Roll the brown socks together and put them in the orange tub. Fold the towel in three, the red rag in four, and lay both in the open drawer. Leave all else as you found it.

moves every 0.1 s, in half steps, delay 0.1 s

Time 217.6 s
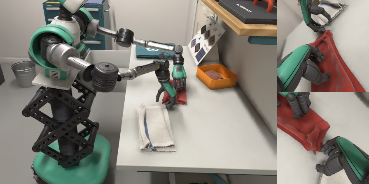C531 R536674516464593505592536489040t515519624i521575626m504574625r488575622l472577609e469609458 L557677557500600497503503600042t515482624i521425625m504425626r488424622l473422609e482618605

R496488498 L502506502t499499500i500502500m500503499r500503500l500502500
R496468498i500502500 Lt500496500i500504500m500506500r500505500l500504500
R500454500 Lt500495500r500505500
R500452500i500498500 Li500504500m500505500r500505500l500504500
R496454494500498500500i500498500e496476490 L500506502t500495500i500504500m500505500r500505500l500504500
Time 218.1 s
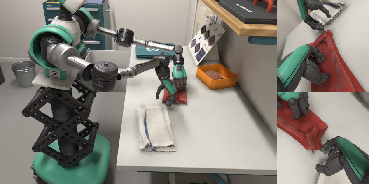C531 R536669516463593504592537489041t515519624i521577626m504574625r488575622l472577609e469607457 L557677557500600497503503600037t515481624i521428625m504429625r488428622l472425609e482618604

R494454488500496496500e489474480 Lm500505500r500506500l500504500
R485458480500492490500 Lt500496500i500504500m500505500r500506500l500505500
R477464475502488484500 Lt500495500i500504500m500505500r500506500l500505500
R475462467501484480500 Li500504500m500505500r500506500l500505500
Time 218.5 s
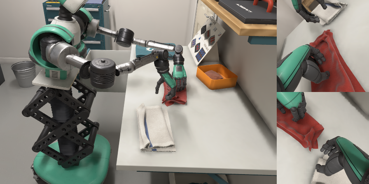C531 R534660514466594503594534491040t515519624i521575626m504574625r488575622l472577609e467603453 L557677557500600497503503600029t515478624i521432625m504435625r488435622l472430609e483618605

R473464463501484480500 Lt500495500i500504500m500505500r500506500l500506500
R471466465501484480500 Lt500495500i500504500m500505500r500506500l500506500
R471466465501484480500 Lt500494500i500504500m500506500r500506500l500506500
R471466465499484480500 Lt500494500i500504500m500506500r500506500l500506500
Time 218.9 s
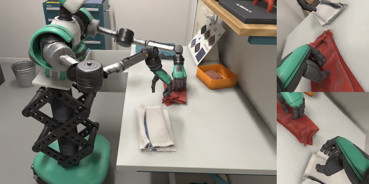C531 R529653508479598501598521501040t515519624i521575626m504574625r488575622l472577609e456601442 L557677557500600497503503600021t515475625i521437625m504440626r488441622l472436610e483618605

R471466465499484480500 Lt500494500i500504501m500506500r500506500l500506500
R471466465501484482500 Lt500493499i500504500m500506499r500506500l500506500
R473468467501486482500 Lt500493499i500505500m500506499r500506499l500506500
R483480478500490488500 Lt501493500i500506500m500506500l500506500
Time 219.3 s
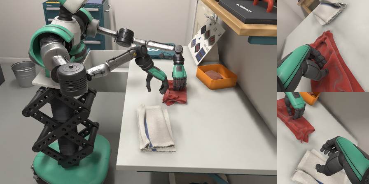C531 R523646499495600500599505514040t515519624i521575626m504574625r488575622l472577609e443599433 L557677557500600497503503600009t514469625i521442626m504447626r487449622l472445610e483618605

R494494492500496496500 Li500505500m500505500
Lt501494500i500506500
L500504502t501497499i500507498m500501499
L500486504t503480493i499511496m500507497
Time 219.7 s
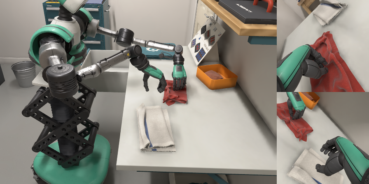C531 R521643497501600500598499518040t515519624i521575626m504574625r488575622l472577609e437599430 L557677557500600496504504600002t514466625i521447626m504451626r487453621l472450610e483618605

L498464504t505464484i498518492m501511494
L496444502t508452473i498522488m502515492
L494438500e503486530
L492434500500498500500i497524487e503484532
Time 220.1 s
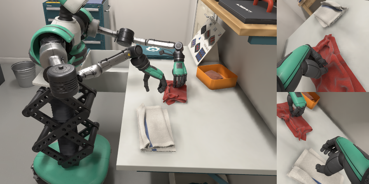C531 R521643497500600500598500518040t515519624i521575626m504574625r488575622l472577609e437599430 L557671557500600497503503600000t514465625i522450625m503451626r487453621l472450610e483619609

L488428500500496500500e503486538
L482422503502494502500e499492542
L480414503502492502500e497486540
L476410505502490500500
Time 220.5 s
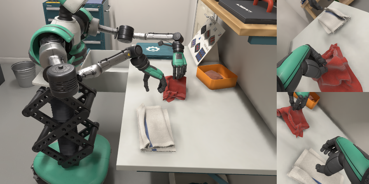C531 R521643497500600500598500518040t515519624i521575626m504574625r488575622l472577609e437599430 L555658557500600497502503600000t514464625i521450626m503451627r487453622l472450610e483616617

L476406505502490500500
L474408505502490502500
L476414503502490502500
L484446500
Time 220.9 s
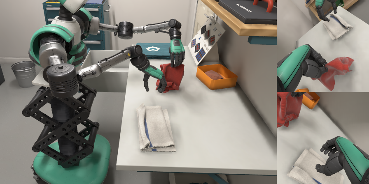C531 R521643497500600500598500518040t515519624i521575626m504574625r488575622l472577609e437599430 L550640558500600499495501600000t514464625i521450626m503451627r487453622l472451610e483612624

L494480500
L500498500
L500500500500500500500
L500500500
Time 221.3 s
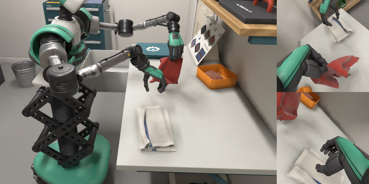C531 R521643497500600500598500518040t515519624i521575626m504574625r488575622l472577609e437599430 L547631558500600500491500600000t514464625i521450626m503451627r487453621l472451610e483610625

hold
hold
hold
hold
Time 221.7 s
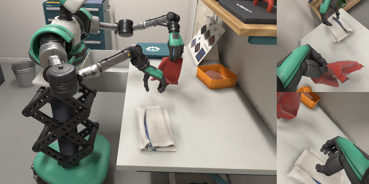C531 R521643497500600500598500518040t515519624i521575626m504574625r488575622l472577609e437599430 L547631559500600500491500600000t514464625i521450626m503451627r487453622l472451610e483610625

hold
hold
hold
hold
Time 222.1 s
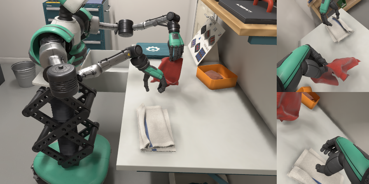C531 R521643497500600500598500518040t515519624i521575626m504574625r488575622l472577609e437599430 L547631558500600500491500600000t514464625i521450626m503451627r487453621l472451610e483610625

hold
hold
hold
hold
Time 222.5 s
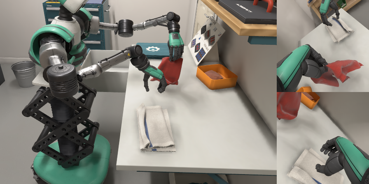C531 R521643497500600500598500518040t515519624i521575626m504574625r488575622l472577609e437599430 L547631558500600500491500600000t514464625i521450626m503451627r487453622l472451610e483610625

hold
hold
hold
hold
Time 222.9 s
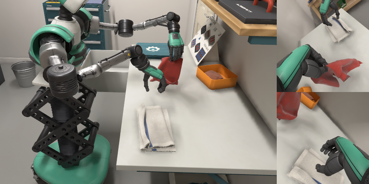C531 R521643497500600500598500518040t515519624i521575626m504574625r488575622l472577609e437599430 L547631558500600500491500600000t514464625i521450626m503451627r487453622l472451610e483610625

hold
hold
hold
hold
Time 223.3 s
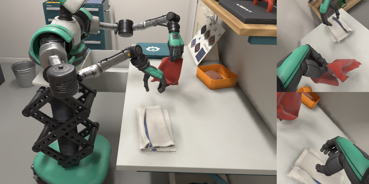C531 R521643497500600500598500518040t515519624i521575626m504574625r488575622l472577609e437599430 L547631558500600500491500600000t514464625i521450626m503451627r487453622l472451610e483610625

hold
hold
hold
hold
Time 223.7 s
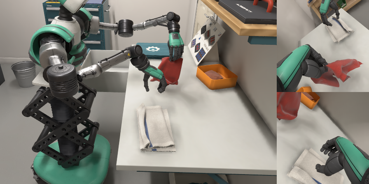C531 R521643497500600500598500518040t515519624i521575626m504574625r488575622l472577609e437599430 L547631558500600500491500600000t514464625i521450626m503451627r487453622l472451610e483610625

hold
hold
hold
L500502504500502500500
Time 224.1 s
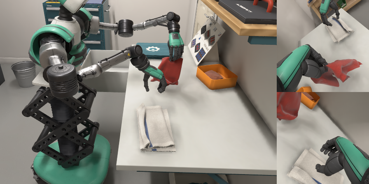C531 R521643497500600500598500518040t515519624i521575626m504574625r488575622l472577609e437599430 L547631558500600500491500600000t514464625i521450626m503451627r487453622l472451610e483610625

L509522528500512500500
L515544548500522500500
L505554532500518500500
L488550496500510500500
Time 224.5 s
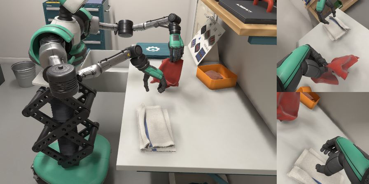C531 R521643497500600500598500518040t515519624i521575626m504574625r488575622l472577609e437599430 L548634562500600500497500600000t514464625i521449626m503451627r487453621l472451610e482611625

L473546465
L467546447
L470548441e494526492
L474550441
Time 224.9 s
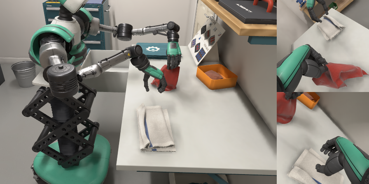C531 R521643497500600500598500518040t515519624i521575626m504574625r488575622l472577609e437599430 L545645559500600500503500600000t515461624i521448626m503451627r487453621l472451610e481617625

L480552441
L480554441
L486548444
L491544448
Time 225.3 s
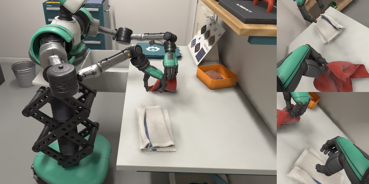C531 R521643497500600500598500518040t515519624i521575626m504574625r488575622l472577609e437599430 L540656546500600500503500600000t515461624i521448626m503451627r487453621l472451610e480622621

L495542454
L497542460
L499540462
L501538460
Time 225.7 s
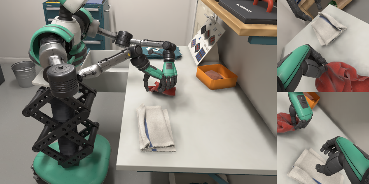C531 R521643497500600500598500518040t515519624i521575626m504574625r488575622l472577609e437599430 L539664537499600500503500600000t515461624i521448626m503451627r487453621l472451610e480625614

L501538460
L499536464
L499524476
hold
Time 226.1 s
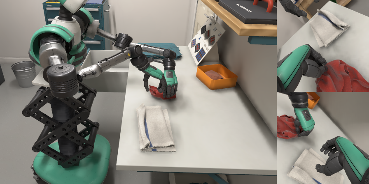C531 R521643497500600500598500518040t515519624i521575626m504574625r488575622l472577609e438599430 L539673528499600500503500600000t515461624i521448626m503451627r487453621l472451610e480626606

hold
hold
hold
hold
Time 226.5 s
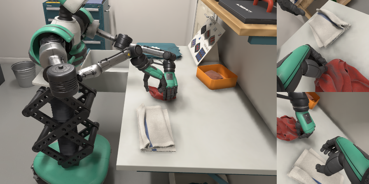C531 R521643497500600500598500518040t515519624i521575626m504574625r488575622l472577609e437599430 L539674527500600500503500600000t515461624i521448626m503451627r487453621l472451610e479626604

Lt506458476r500499500
L500498500t504470485i499516492m502505494r499493501l499495501
L500496500t501496497i500496499m501487500r499485502l498487501
L500494500t501516500i501483500m500480499r500477501l500476500
L500486500t500521501i503481499m501483499r500482500
L500476500t500522501i503482499m500485499r501489499l502488499
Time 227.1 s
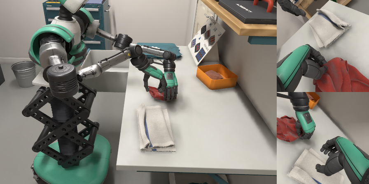C531 R521643497500600500598500518040t515519624i521575626m504574625r488575622l472577609e437599430 L539674527500600500503500600004t515461623i519443626m504441626r487440623l470438611e479626604

L500462500t500509501i501492500m500493500r501495499l501495499
L498452502t500502500i500499500
L498446504
R502500502 L498448508500498500500r500499500e508478518
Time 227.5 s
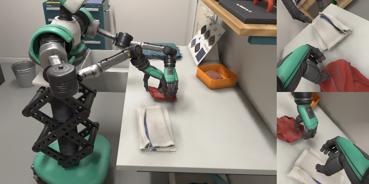C531 R521643497500600500598500518040t515519624i521575626m504574625r488575622l472577609e437599430 L539666527500600500503500600038t515480624i521427625m504427625r488428622l472425609e480624606

R506502508 L501452524500480500500t500499500
R510506516 L499454544500460500500
R513508522 L496458560500448500500
R515508526 L496460568500444500500
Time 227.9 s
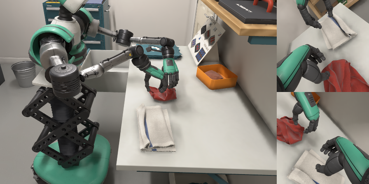C531 R523644499500600500598500518040t515519624i521575626m504574625r488575622l472577609e439599431 L539656534500600500485500599037t515479624i521427625m504427625r488427622l472425609e481622614

R517510526 L496466574500442500500
R519510527 L498472580498442500500
R523512535 L499484592498442502500
R525512541e543500527 L501492602500442502500
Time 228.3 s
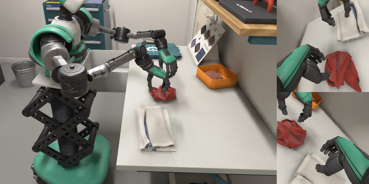C531 R526646504500600500598500518040t515519624i521575626m504574625r488575622l472577609e445600434 L538650549501600500447501585036t515479624i521427625m504427625r488427622l472425609e477623632

R525514545 L501500608500442502500
R527512543 L503500610500442500500e460492571
R527514543500502500500 L501500608500442500500e458488565
R523514541 L501498600500446500500
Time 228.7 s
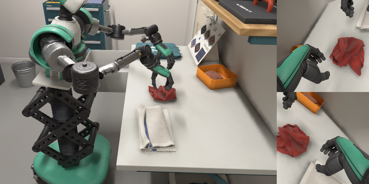C531 R532649513500600500598500518040t515519624i521575626m504574625r488575622l472577609e454601440 L539649572501600500417501555036t515479624i521427625m504427625r488427622l472425609e468623648

R515508526 L502498564500466502500
L501500526
hold
L500500496502500500500
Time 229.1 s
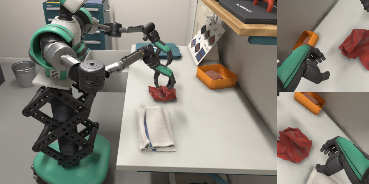C531 R535651518500600499599500517040t515519624i521575626m504574625r488575622l472577609e459602444 L539649583500600499407500537036t515479624i521427625m504427625r488427622l472425609e463622655

hold
hold
R500500502 L487508478500522498500
L473518457500544496500
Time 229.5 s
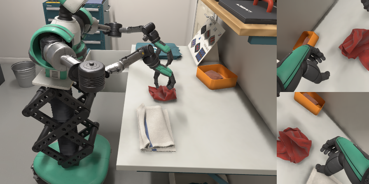C531 R535651518500600500599500517040t515519624i521575626m504574625r488575622l472577609e459602444 L539649583500600500408500538036t515479624i521427625m504427625r488427622l472425609e463622655

L466526445500554496500
L466526445500554498500
L466526445500554498500
L466526445500552496500
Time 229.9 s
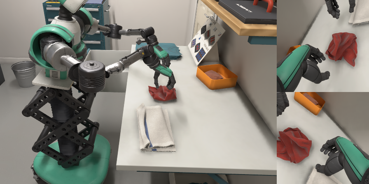C531 R535651518500600500599500517040t515519624i521575626m504574625r488575622l472577609e459602444 L532654571502600500428502570036t515479624i521427625m504427625r488427622l472425609e463624654

L466526445500552496500
L466524445500554496500
L469524447500554496500
L471522451502550496500
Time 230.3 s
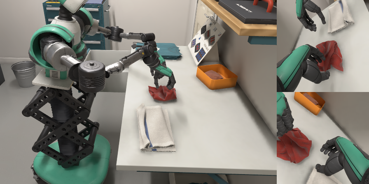C531 R535651518500600500599500517040t515519624i521575626m504574625r488575622l472577609e459602444 L525660560505600498460504591036t515479624i521427625m504427625r488427622l472425609e465627650

L481514467500532498500
hold
L498500500
hold
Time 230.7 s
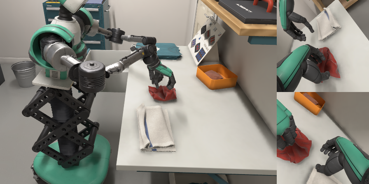C531 R535651518500600500599500517040t515519624i521575626m504574625r488575622l472577609e459602444 L522662554506600497478504597036t515479624i521427625m504427625r488427622l472425609e467629645

R498500504500500498500t500503500i500496500m500497500r500497500l500498500 L500496506500496502500
R499504528502504492500t500505500i500494500m500495500r500495500l500496500 L507478534502480506500
R498508556504508484500i500494500m500495500r500495500 L514460568502462508500e483472544
R494516580503510478500t500505500i500494500m500495500r500495500l500496500 L519458592502454508500e474466557
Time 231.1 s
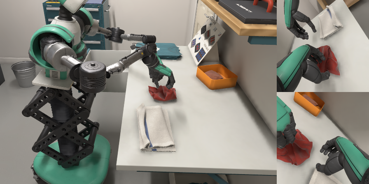C531 R535651521504600501599496515033t515522624i521571626m504571626r488571622l472574609e460602445 L523660559504600499469502595036t515479624i521427625m504427625r488427622l472425609e466628647

R493524590501512476500t500504500m500496500r500496500l500495500 L521466597500456506500
R495532598501512476500t500504500m500497500r500497500 L523478599500462504500
R495538604501512474500t501508498i500494498m500497499l500497500e550536581 L525486601500466502500
R495540608501510474500t500501500i500499500m500499500e547538591 L527492603502468502500
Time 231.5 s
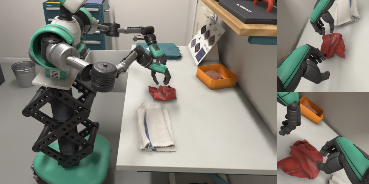C531 R534656538518598501598482508025t515526624i521566626m504566626r488567622l472569610e468608455 L527654576500600499445501583036t515479624i521427625m504427625r488427622l472425609e460622658

R495536602501510474500t500500501e539538593 L525494599502472500500
R496522566502506484500t499498501 L516496566500482500500
R499508524i500501500 L505498524500492500500
hold
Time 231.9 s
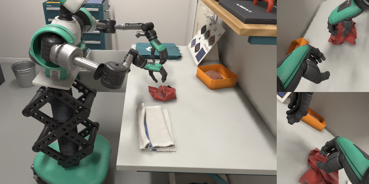C531 R534662558534594500594466502022t515528625i521565626m504565625r488566622l472568610e476615473 L532653596500600499429500571036t515479624i521427625m504427625r488427622l472425609e452619666

hold
hold
hold
R500500502
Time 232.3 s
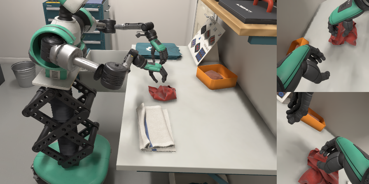C531 R534663557534594501594466502022t515528625i521565625m504565625r488566622l472568610e476615473 L532652595500600500429500570036t515479624i521427625m504427625r488427622l472425609e452619666

hold
hold
hold
hold
R504518502500500494500t500501500i500499500m500499500r500499500l500499500
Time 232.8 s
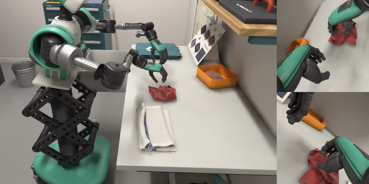C531 R534663557534594501594466502022t515528625i521565625m504565625r488566622l472568610e476615473 L532652595500600500429500571036t515479624i521427625m504427625r488427622l472425609e452619666

R506536504500500488500
R506542504500500488500
R504536504r500499500
R502530502
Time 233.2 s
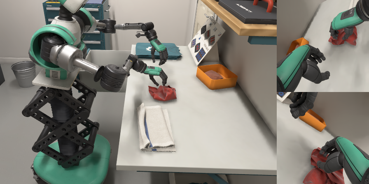C531 R536669558540592500592460502020t515529625i521564625m504565625r488565622l472568610e475619474 L532653595500600500429500571036t515479624i521427625m504427625r488427622l472425609e452619666

R500526500502500498500
R506516500e500502504
R510512500
R514504502
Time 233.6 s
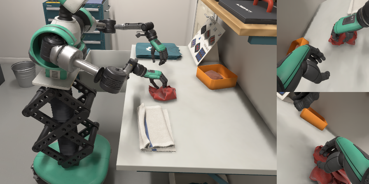C531 R536674558541591501591459502020t515529625i521564625m504564625r488565622l472567610e475621475 L532652595500600500429500571036t515479624i521427625m504427625r488427622l472425609e452619666

R516502500
hold
hold
hold
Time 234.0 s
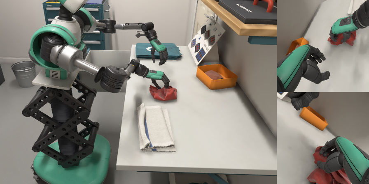C531 R539674558541591501591459502020t515529625i521564625m504564625r488565622l472567610e475621476 L532653595500600500429500571036t515479624i521427625m504427625r488427622l472425609e452619666

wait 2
Rt500505500i500495500m500495500r500495500l500494500
hold
Rt500505500i500494500m500495500r500495500l500494500
Rt500505500i500494500m500494500r500494500l501494500
Rt500505500i500494500r500495500l500494500
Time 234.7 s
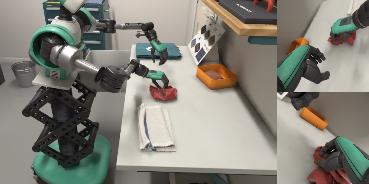C531 R539674558541591501591459502012t515533625i521560626m504560626r488561622l472562610e475621476 L532653595500600500429500571036t515479624i521427625m504427625r488427622l472425609e452619666

Rt500505500i500494500m500494500r500494500l500494500
Rt500505500i500494500m500494500r500494500l500494500
Rt500506499i500494499m500494499r500494500l500494500
Rt500506499i500494498m500494499r500494499l501494499
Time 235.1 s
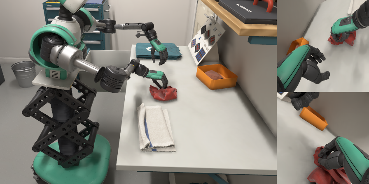C531 R539674558541591501591459502001t515538625i521554626m504555626r488554622l472555610e475621476 L532652595500600500429500571036t515479624i521427625m504427625r488427622l472425609e452619666

Rt500506499m500495499r500495499
Rt500506500
hold
Rt501510496i499496498m500497498
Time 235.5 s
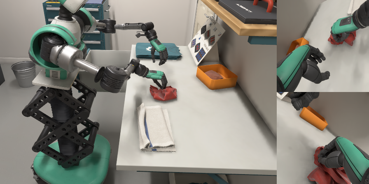C531 R539674558541591501591459502000t515541625i522550625m504549626r487547621l473549609e475621476 L532653595500600500429500571036t515479624i521427625m504427625r488427622l472425609e452619666

Rt503529488i498485494m501492496
Rt506542477i497476489m501488494
Rt506544473i495473486m501487493
Rt506539475i493475487
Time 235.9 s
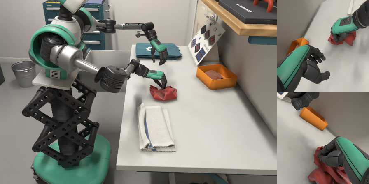C531 R539674558541591501591459502000t515548624i525550626m505547625r487547621l473549609e475621476 L532652595500600500429500571036t515479624i521427625m504427625r488427622l472425609e452619666

hold
R500488498500498504500
R498470494498496508500
R498454488498492512500
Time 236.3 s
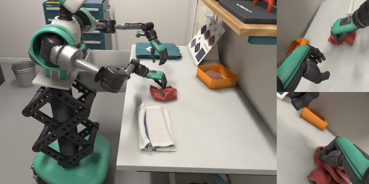C531 R539674558541591501591459502000t514550623i522549625m504547625r487547621l473549609e475620476 L532653595500600500429500571036t515479624i521427625m504427625r488427622l472425609e452619666

R496448484500492512500
R495448476500488514500e497460462
R495450462497484518500e491454450
R497450448497480520500t501494501i499501500m500504500r500504500l500502500e480452441
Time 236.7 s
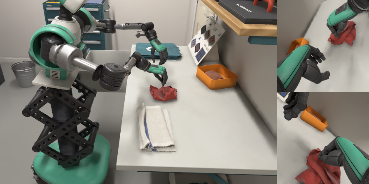C531 R538664555532595503594468508000t514550623i522549625m504547625r487547621l473549609e475614469 L532653595500600500429500571036t515479624i521427625m504427625r488427622l472425609e452619666

R494448440497478520500t500493501i500502501m499504501l500504500
R494450434497476520500t500493500
R496454432495476522500t500500498i500496499m499501501
R498462428495476520500t500502498
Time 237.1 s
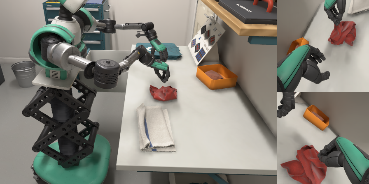C531 R537654543518598503596482523000t514547623i523552626m503548625r487550621l473552609e469605457 L532652595500600500429500571036t515479624i521427625m504427625r488427622l472425609e452619666

R500472426496476516500t500499500i500498500m499502501
R502482422496476514500t499498500i500499500m499503501e461478455
R504484420494476514500
R502488436496482510500
